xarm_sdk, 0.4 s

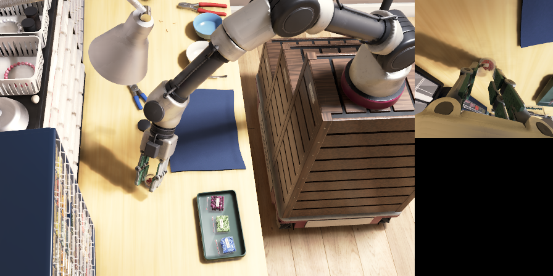R 510 -747 38, 48 -28 -83, 51 86 1, 32. Camera 1145 -685 1250, -53 7 -84, 7 100 4
arm.set_servo_cartesian([510.3, -747.1, 37.6, 179.5, 33.9, 149.2])
arm.set_gripper_position(246)

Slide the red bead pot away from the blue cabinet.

arm.set_servo_cartesian([511.2, -747.0, 35.6, 179.4, 33.9, 149.2])
arm.set_gripper_position(376)
